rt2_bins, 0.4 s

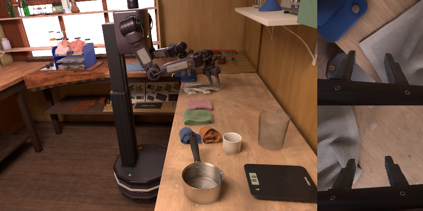R 570 -60 965, 27 14 -95, 74 -67 11, 49. L 384 141 976, 17 14 -98, 63 -78 0, 48. Base. Camera 406 -1594 1514, -13 90 -42, 99 11 -7

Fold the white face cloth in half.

0 135 146 129 135 129 114 141 130 124 128 126 131 179 146 128 128 128
